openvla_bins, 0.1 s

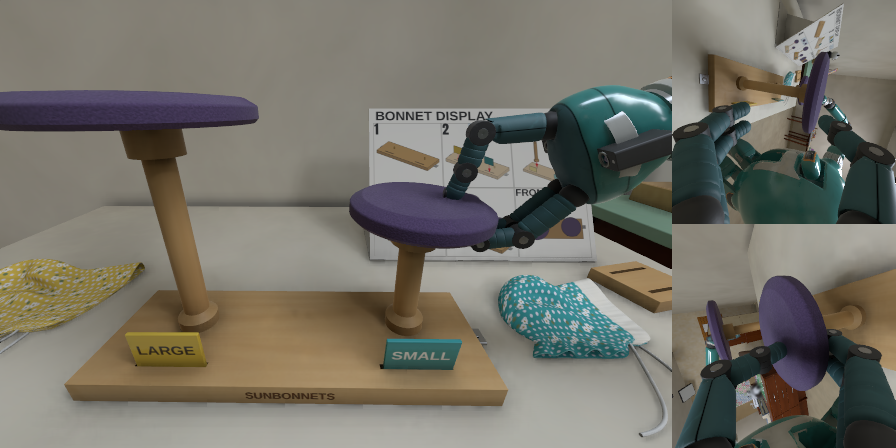R 111 -24 258, -86 33 40, 44 86 24, 20, tips 0 -5 134, 12 32 147, -12 32 147. L -350 -83 219, 89 30 33, 40 -87 -28, 76, tips 0 48 146, 12 -45 147, -12 -46 147. Base. Head 0 23. Camera 264, 0 -92 -39

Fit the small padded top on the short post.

136 129 127 128 128 128 52 128 127 128 128 129 128 128 129 128 121 132 135 124 125 141 124 128 127 128 128 130 128 128 130 128 128 128 128 128 128
